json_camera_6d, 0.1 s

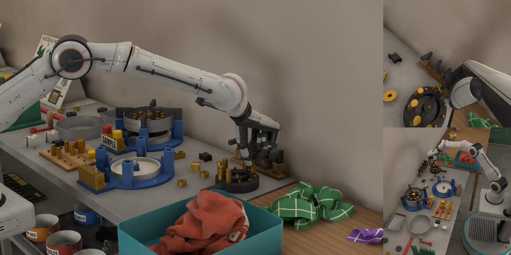R 182 98 1747, 5 93 37, 68 -30 67, 4, tips 21 53 176, 34 79 178, 9 78 177, -14 61 80, -31 59 73. Base. Camera 1513, -1 -95 -31
{"arm": {"position": [0.182, 0.098, 1.747], "rotation": [-0.736, -0.218, 0.641, 0.676, -0.304, 0.671], "gripper": 0.004, "thumb": [0.021, 0.053, 0.176], "index": [0.034, 0.079, 0.178], "middle": [0.009, 0.078, 0.177], "ring": [-0.014, 0.061, 0.080], "little": [-0.031, 0.059, 0.073]}, "base": [0.000, 0.000, 0.000]}

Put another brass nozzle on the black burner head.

{"arm": {"position": [0.181, 0.109, 1.750], "rotation": [-0.736, -0.218, 0.642, 0.676, -0.306, 0.671], "gripper": 0.000, "thumb": [0.023, 0.069, 0.171], "index": [0.032, 0.069, 0.175], "middle": [0.009, 0.072, 0.174], "ring": [-0.015, 0.060, 0.079], "little": [-0.030, 0.059, 0.073]}, "base": [0.000, 0.000, 0.000]}
